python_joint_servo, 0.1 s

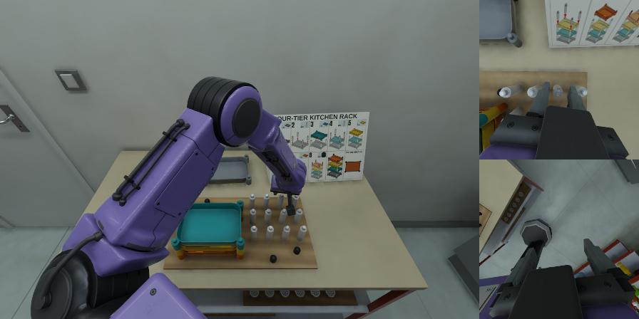R joints 165 -15 -52 100 52 -99 -23, 372 -454 475, 0 0 -100, 0 -100 0, 94. L joints 124 0 10 93 -62 -27 102, 596 222 106, 37 20 -91, 47 -88 0, 38. Torso joints 832. Base. Head 38 44. Camera 115 50 733, 57 44 -69, 61 -79 0
right.servo_j([2.877, -0.268, -0.905, 1.751, 0.908, -1.734, -0.395])
right.gripper.move(0.094)
left.servo_j([2.156, 0.000, 0.183, 1.626, -1.082, -0.475, 1.783])
left.gripper.move(0.038)
torso.move(0.832)
base.move(0.000, 0.000, 0.000)
head.move(0.656, 0.761)

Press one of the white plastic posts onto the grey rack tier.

right.servo_j([2.877, -0.269, -0.905, 1.752, 0.908, -1.734, -0.396])
left.servo_j([2.052, -0.063, 0.128, 1.563, -1.138, -0.396, 1.848])
head.move(0.654, 0.761)
